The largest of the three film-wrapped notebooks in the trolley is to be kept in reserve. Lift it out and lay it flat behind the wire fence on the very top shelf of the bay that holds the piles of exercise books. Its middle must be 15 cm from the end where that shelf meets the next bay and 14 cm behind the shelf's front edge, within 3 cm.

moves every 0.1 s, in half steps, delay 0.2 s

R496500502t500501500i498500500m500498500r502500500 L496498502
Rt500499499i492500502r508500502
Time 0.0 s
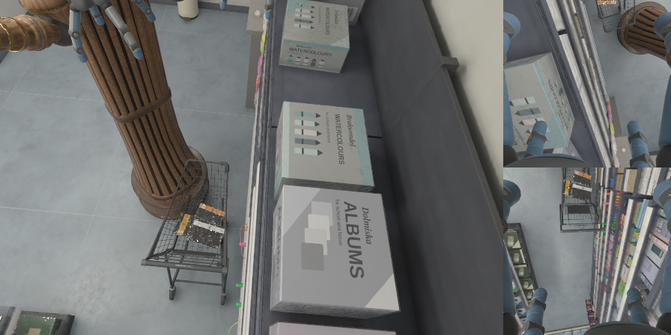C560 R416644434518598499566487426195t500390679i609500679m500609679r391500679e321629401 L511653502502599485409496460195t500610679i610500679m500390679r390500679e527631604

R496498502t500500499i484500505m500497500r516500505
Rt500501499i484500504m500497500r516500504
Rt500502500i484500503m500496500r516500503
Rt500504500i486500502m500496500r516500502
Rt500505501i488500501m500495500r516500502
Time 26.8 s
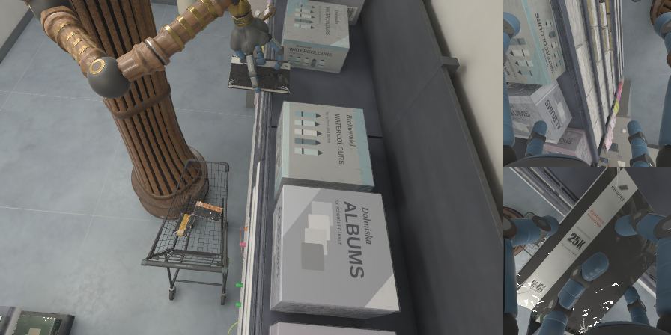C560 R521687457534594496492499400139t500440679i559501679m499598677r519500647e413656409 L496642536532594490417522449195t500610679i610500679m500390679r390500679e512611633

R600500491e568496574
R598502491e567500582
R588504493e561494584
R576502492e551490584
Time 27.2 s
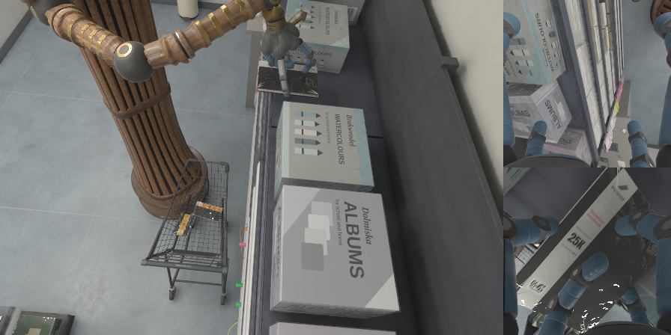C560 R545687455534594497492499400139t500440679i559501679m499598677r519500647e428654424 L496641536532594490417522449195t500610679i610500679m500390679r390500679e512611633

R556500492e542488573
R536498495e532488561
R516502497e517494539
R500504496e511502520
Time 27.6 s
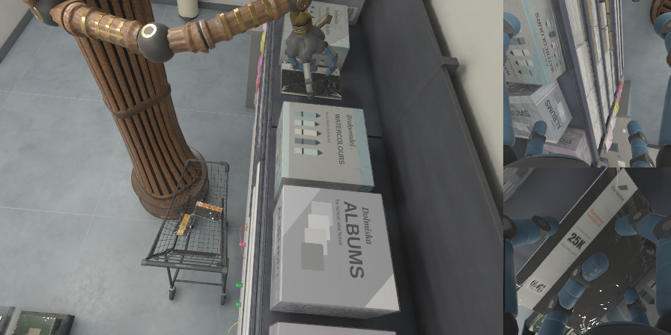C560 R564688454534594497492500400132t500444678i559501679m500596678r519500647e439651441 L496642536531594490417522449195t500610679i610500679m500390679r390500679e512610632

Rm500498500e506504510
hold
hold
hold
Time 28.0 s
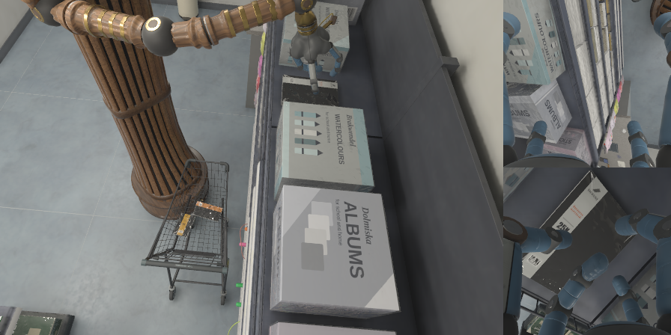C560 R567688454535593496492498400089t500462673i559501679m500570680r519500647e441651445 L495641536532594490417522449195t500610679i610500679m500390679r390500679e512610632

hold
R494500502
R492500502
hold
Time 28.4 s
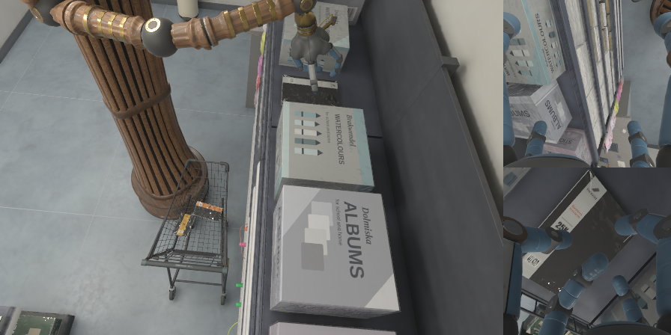C560 R567688453536593496492498400088t500462673i559501679m500570680r519500647e441651445 L496642536531594490417522449195t500610679i610500679m500390679r390500679e512611632

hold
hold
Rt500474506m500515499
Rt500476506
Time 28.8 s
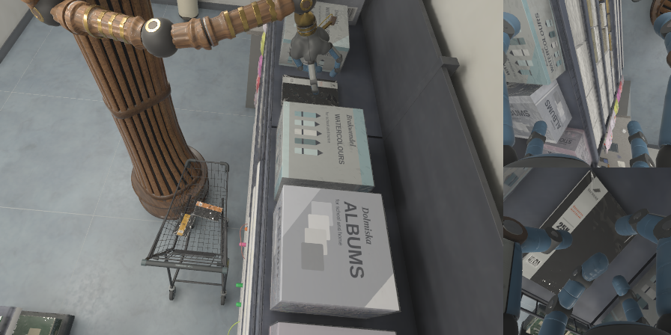C560 R567688454536593495492498400088t500462673i559501679m500570680r519500647e441651444 L496641536531594490417522449195t500610679i610500679m500390679r390500679e512610632

Rt500476504m500515499
Rt500476500
Rt500477500
Rt500483500
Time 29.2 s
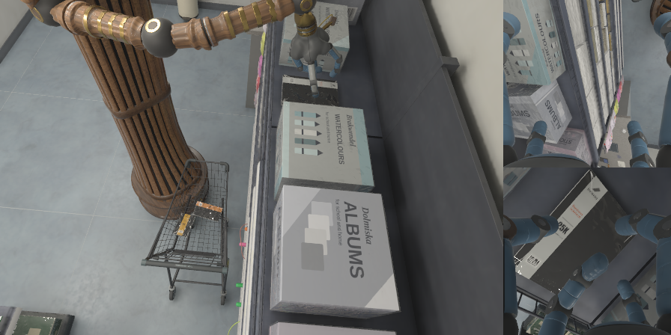C560 R567689453535593496492498400127t500437679i559501679m500584679r519500647e441651445 L496642536531594490417522449195t500610679i610500679m500390679r390500679e512611632

Rt500492500
hold
hold
hold
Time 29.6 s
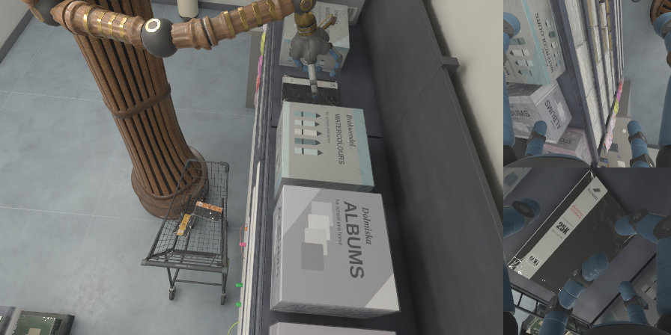C560 R567688454535593495492498400153t500414679i559501679m500587679r519500647e441651444 L496642536531594490417522449195t500610679i610500679m500390679r390500679e512611632

hold
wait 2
R490496500
hold
hold
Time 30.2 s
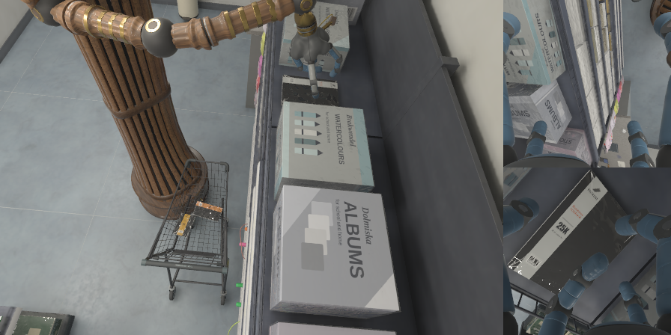C560 R567688454535593495492498400154t500413679i559501679m500587679r519500647e441651444 L496642536531594490417522449195t500610679i610500679m500390679r390500679e512611632

hold
hold
R494520498502502500500
R492544494502502502500
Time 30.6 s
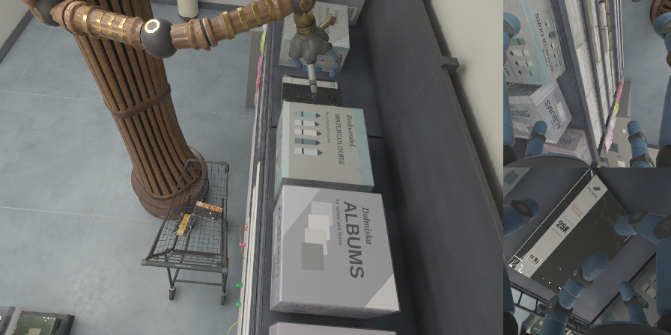C560 R566688453536593495492498400154t500413679i559501679m500587679r519500647e440651444 L496641536531594490417522449195t500610679i610500679m500390679r390500679e512611632

R492554492502502502500
R492550492
R492540496
R494528500
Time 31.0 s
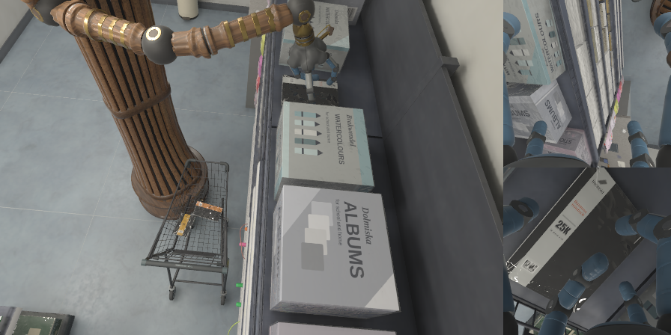C560 R566698452534594496490499400154t500413679i559501679m500587679r519500647e440656442 L496642536531594490417522449195t500610679i610500679m500390679r390500679e512611632

R494520502
R494514502
Re506494510
R494500500
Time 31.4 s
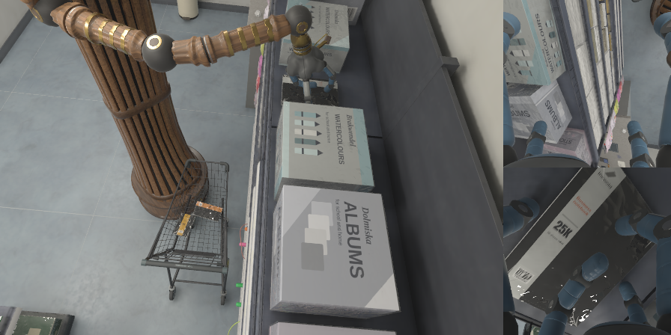C560 R566705452534594496491500400154t500413679i559501679m500587679r519500647e440661441 L496641536531594490417522449195t500610679i610500679m500390679r390500679e512611632

hold
hold
hold
hold
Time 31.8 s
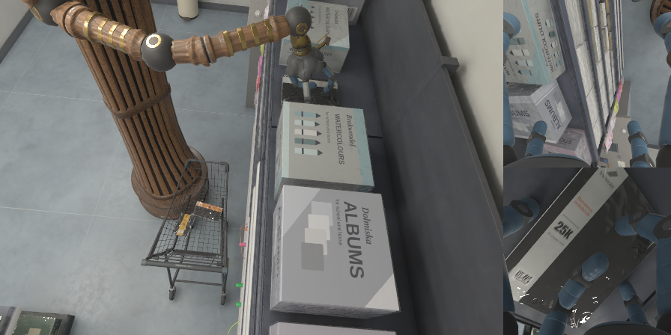C560 R566705452534594496491499400154t500413679i559501679m500587679r519500647e439661440 L496642536531594490417522449195t500610679i610500679m500390679r390500679e512611632

Rt500527500m500485501
Rt500526500
Rt500526499m500485500
Rt500527496
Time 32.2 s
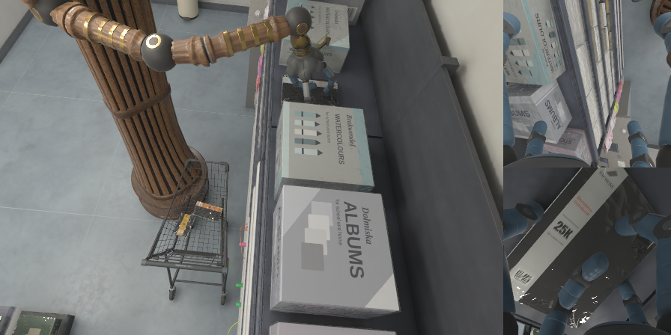C560 R566705451534594496491500400140t500424680i559501679m500584679r519500647e439661440 L496641536531594490417522449195t500610679i610500679m500390679r390500679e512611632

Rt500527496m500483501
Rt500527495
Rt500527494
Rt500527493
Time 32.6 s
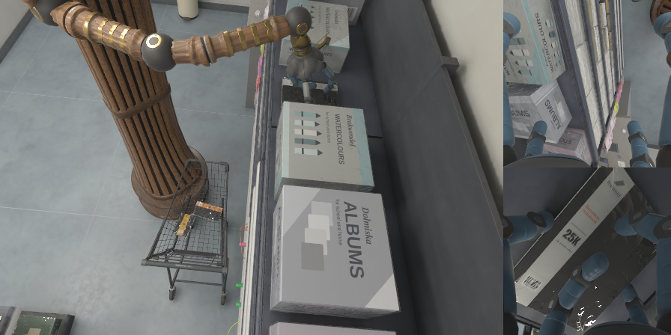C560 R566705452534594496491500400139t500433680i559501679m500592678r519500647e439661440 L496642536531594490417522449195t500610679i610500679m500390679r390500679e512611632

Rt500527493
hold
hold
hold
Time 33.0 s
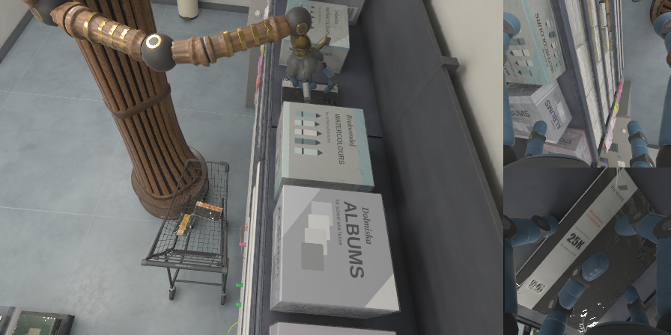C560 R566705451534594496491499400139t500440679i559501679m500598677r519500647e439661440 L496641536531594490417522449195t500610679i610500679m500390679r390500679e512611632

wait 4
R494486500
R492474502
R492460504
R490452504
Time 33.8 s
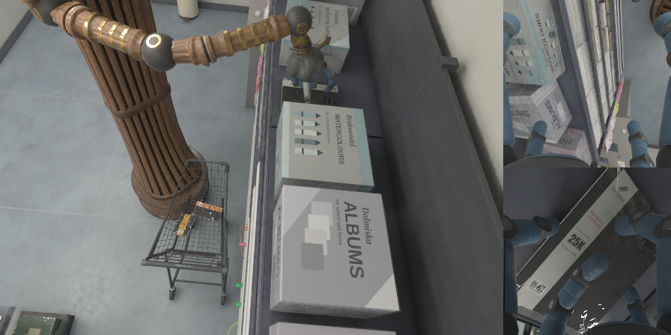C560 R566704451534594496490500400139t500441679i559501679m499599677r519500647e439660440 L496642536531594490417522449195t500610679i610500679m500390679r390500679e512611632

R490466504
hold
R494496502
hold
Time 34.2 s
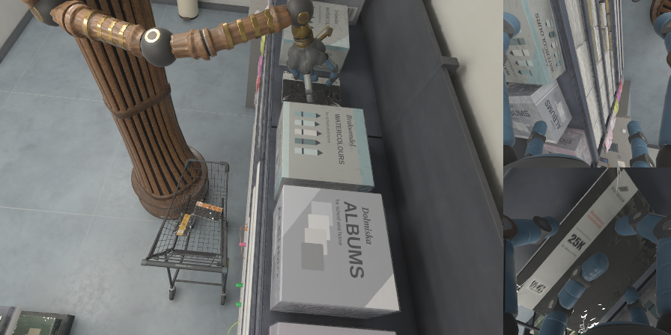C560 R565697452534594496490500400139t500441679i559501679m499599677r519500647e439656441 L496641536531594490417522449195t500610679i610500679m500390679r390500679e512610632

hold
hold
hold
hold
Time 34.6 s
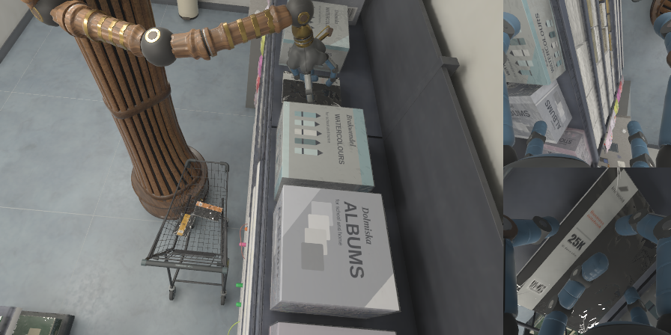C560 R566697452534594497491500400139t500441679i559501679m499599677r519500647e440656441 L496642536531594490417522449195t500610679i610500679m500390679r390500679e512611632

hold
R502494514498498500500
R507496524496496498500
R503514520
R496532506
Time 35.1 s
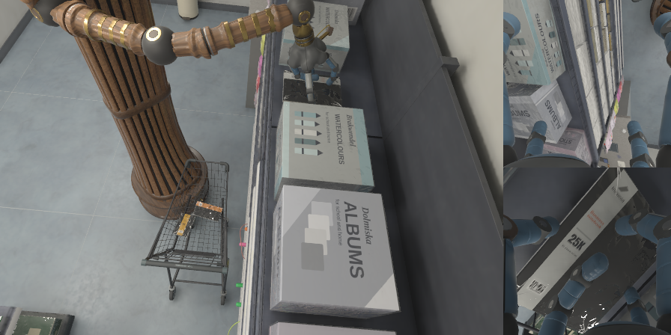C560 R567697454534594496492499400139t500441679i559501679m499599677r519500647e440656442 L496641536532594490417522449195t500610679i610500679m500390679r390500679e512611632

R492534500
R492524498
R492516498
R494508500
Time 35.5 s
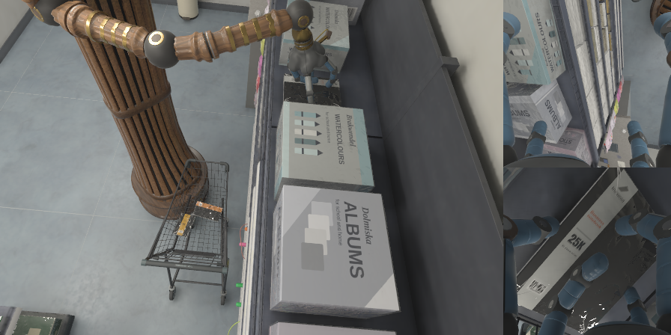C560 R567704455535594496492498400139t500441679i559501679m499599677r519500647e441660443 L496642536531594490417522449195t500610679i610500679m500390679r390500679e512610632

R494502504
hold
hold
hold
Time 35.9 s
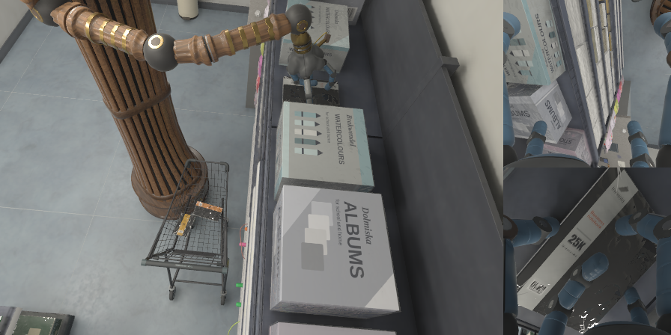C560 R567705455535593496492499400139t500442678i559501679m499600677r519500647e440662442 L496641536532594490417522449195t500610679i610500679m500390679r390500679e512610632

Rt500494500m500502501
Rt500476500m500499502
Rt500473501m500497503
R494502502t500472499m500497503
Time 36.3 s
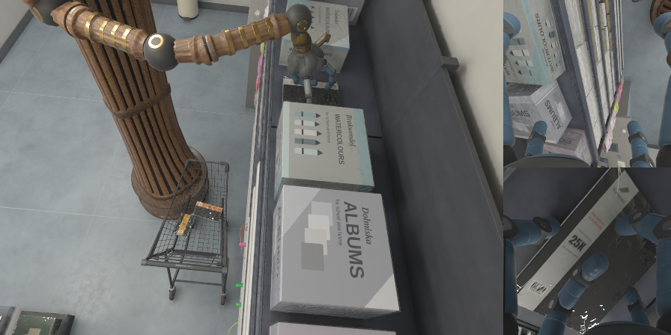C560 R567706455535594496492499400142t500440678i559501679m499602677r519500647e440662442 L496642536531594490417522449195t500610679i610500679m500390679r390500679e512611632

Rt500479498m500500502
Rt500494499m500504500
Rt500515500m500506498
Rt500527501m500505497
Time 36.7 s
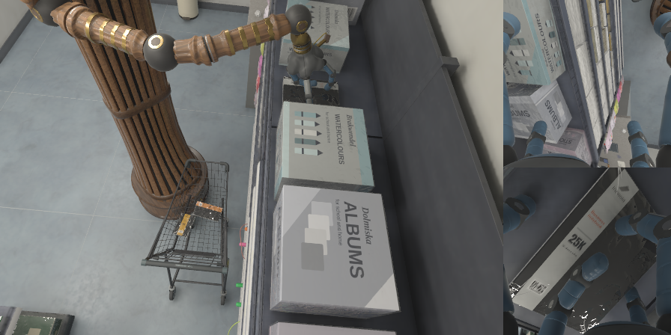C560 R567706455535594496492498400177t500406677i559501679m499603680r519500647e440662442 L496642536531594490417522449195t500610679i610500679m500390679r390500679e512611632

Rt500527500m500501498
R494500498t500527497
Rt500522497
Rt500508500
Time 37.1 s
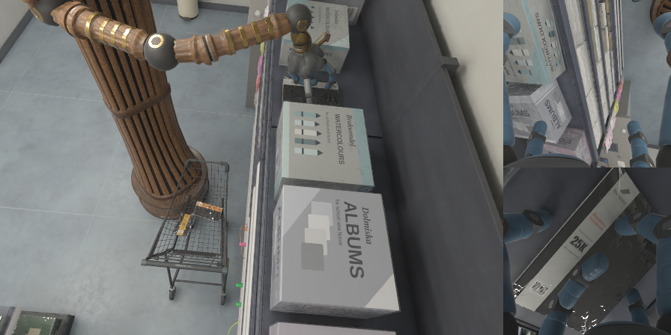C560 R567706456535594496492499400154t500433678i559501679m499607677r519500647e440662442 L496641536531594490417522449195t500610679i610500679m500390679r390500679e512611632

Rt500489503m500499501
R494496500t500473503m500495502
R494486502t500472502m500493503e504484512
R492474504t500472499m500493502
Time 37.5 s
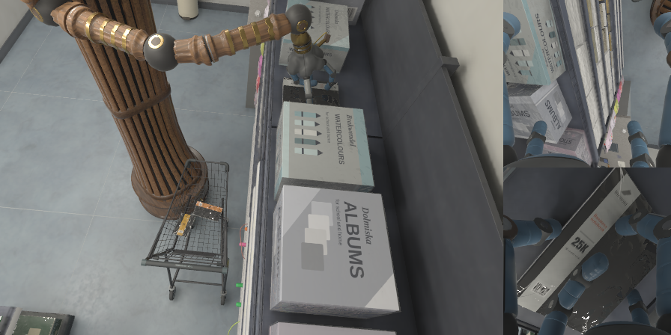C560 R567706455535594496492499400144t500444677i559501679m499608677r519500647e440662442 L496641536531594490417522449195t500610679i610500679m500390679r390500679e512610632

R486458502t500492499
R480446503t500507500m500499500
R470426503t500513500m500504499
R456420501t500510500m501505500
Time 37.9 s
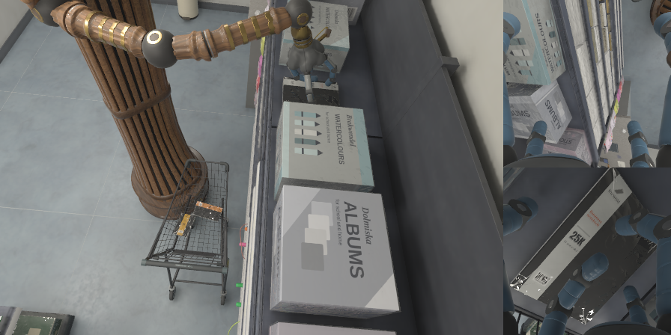C560 R566699455535593496492498400168t500413678i559501679m499600679r519500647e440658442 L496642536531594490417522449195t500610679i610500679m500390679r390500679e512611632

R438436502e475472465
R422456504m501503500
R406476505m500502500
R398492507
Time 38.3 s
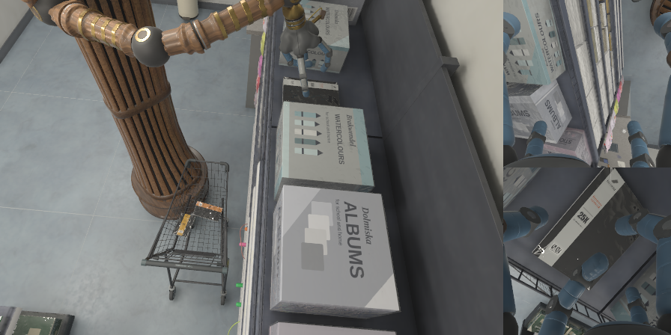C560 R558686456536593495492498400161t500425679i559501679m500605679r519500647e435652435 L496641536531594489417522449195t500610679i610500679m500390679r390500679e512610632

R396494509
R394494509e452510446
R394496511e448506448
R394494511
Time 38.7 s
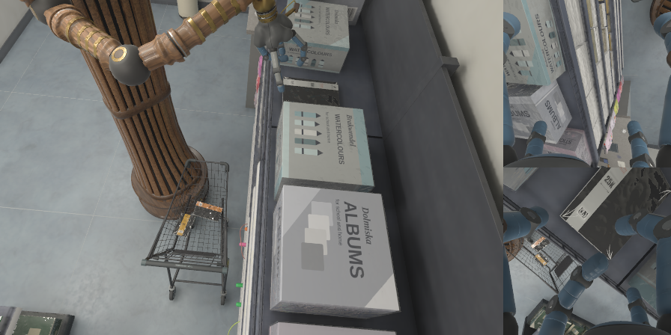C560 R537682457537593495492497400162t500425679i559501679m500607679r519500647e423655419 L496641536531594490417522449195t500610679i610500679m500390679r390500679e512611632

R394494509
R402496507e455504465
R420496505e457482471
R444496504e465472479
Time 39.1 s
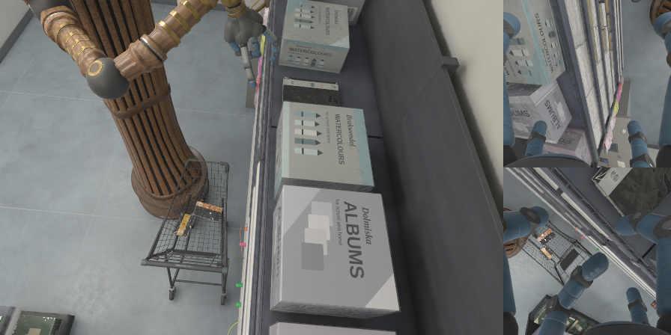C560 R512681460537593495492498400162t500425679i559501679m500607679r519500647e410657407 L496642536531594489417522449195t500610679i610500679m500390679r390500679e512611633

R472498501e486480494
Re498494500
hold
hold
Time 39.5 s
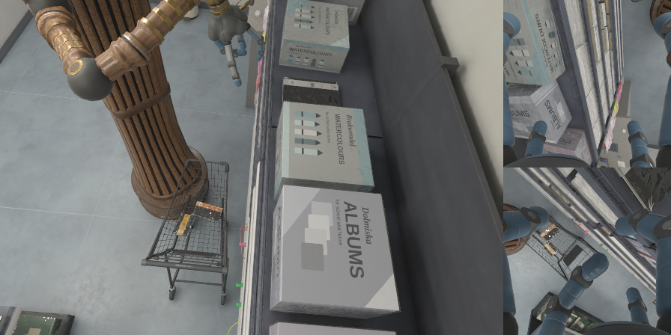C560 R502680460536593495492498400162t500425679i559501679m500607679r519500647e402653402 L495641536531594490417522449195t500610679i610500679m500390679r390500679e512611633

hold
hold
hold
hold
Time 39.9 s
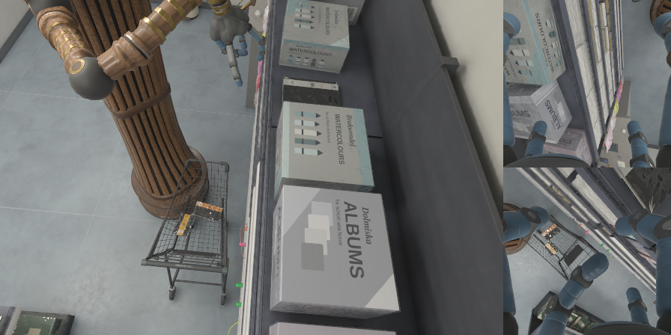C560 R503681460535594495492498400162t500425679i559501679m500607679r519500647e402653402 L496642536531594490417522449195t500610679i610500679m500390679r390500679e512611633

R494498502
hold
hold
hold
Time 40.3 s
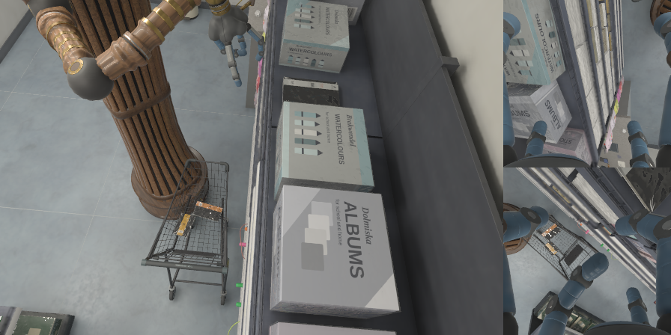C560 R502680460535593496492498400162t500425679i559501679m500607679r519500647e402653402 L495641536532594490417522449195t500610679i610500679m500390679r390500679e512611632

hold
hold
hold
hold
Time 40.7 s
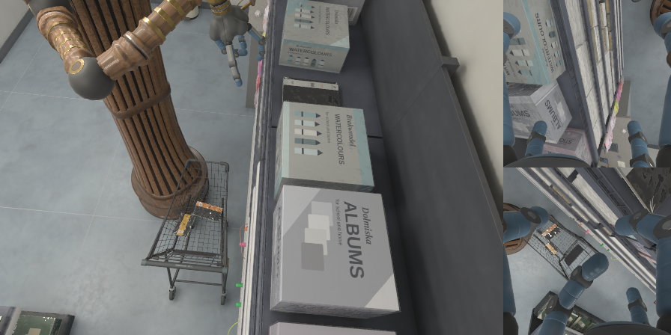C560 R502681460535594495492498400162t500425679i559501679m500607679r519500647e402653402 L496642536531594490417522449195t500610679i610500679m500390679r390500679e512611633

hold
hold
hold
hold
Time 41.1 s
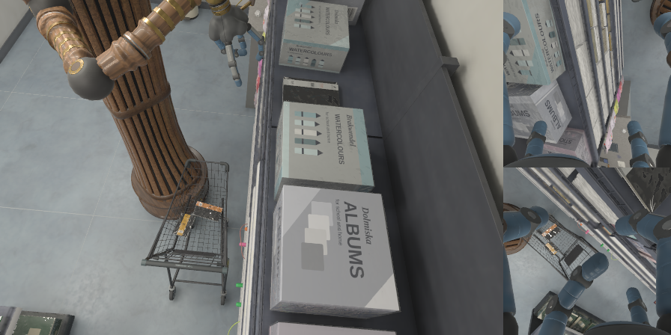C560 R502681460535594495492498400162t500425679i559501679m500607679r519500647e402653402 L496641536531594490417522449195t500610679i610500679m500390679r390500679e512611633

done
